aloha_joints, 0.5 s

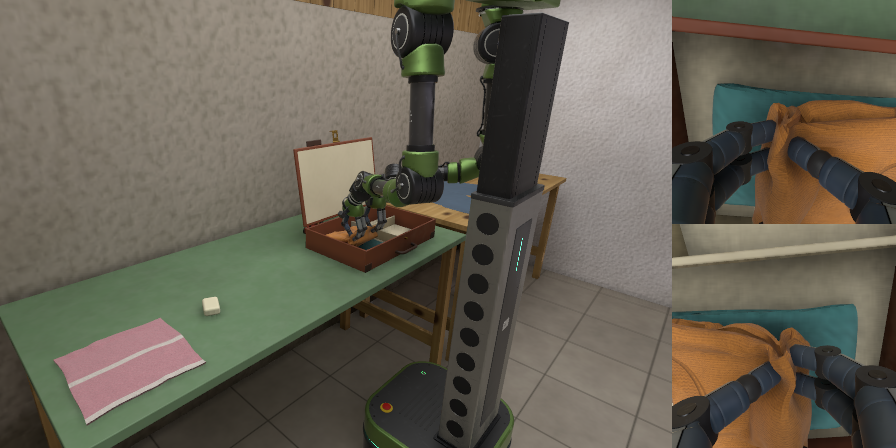R joints -33 -12 95 -23 -48 -136, 398 -43 85, 0 8 -100, -100 -1 0, 4, tips 0 -10 142, 12 11 145, -12 10 144. L joints -28 -14 97 -20 -47 -141, 399 73 86, 0 -8 -100, 100 1 0, 5, tips 0 10 143, 12 -12 145, -12 -12 145. Torso joints 820. Base. Camera -514 1168 665, 63 -69 -35, -73 -68 2
[-0.487, -0.249, 1.693, -0.352, -0.813, -2.460, 0.04, 0.000, 0.010, 0.143, 0.012, -0.012, 0.145, -0.012, -0.012, 0.145, -0.575, -0.213, 1.661, -0.407, -0.841, -2.367, 0.03, 0.000, -0.010, 0.142, 0.012, 0.011, 0.145, -0.012, 0.010, 0.144, 0.820, 0.000, 0.000, 0.000]

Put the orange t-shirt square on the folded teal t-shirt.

[-0.502, -0.240, 1.580, -0.403, -0.720, -2.384, 0.00, 0.000, -0.013, 0.129, 0.012, 0.009, 0.135, -0.012, 0.008, 0.136, -0.587, -0.205, 1.548, -0.458, -0.751, -2.290, 0.00, 0.000, 0.013, 0.129, 0.012, -0.009, 0.135, -0.012, -0.008, 0.135, 0.820, 0.000, 0.000, 0.000]
